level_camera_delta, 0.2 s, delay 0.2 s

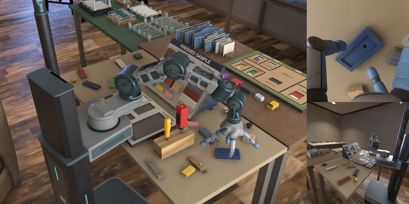R 334 1089 1168, 0 100 0, 7 0 100, 66, tips 0 -43 157, 124 0 138, 0 42 157, -124 0 138. Base. Camera 1137, -1 58 82, 100 1 0

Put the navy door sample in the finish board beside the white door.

R500503500500500500501t500500500i500500500m500500500r500500501 B500500500
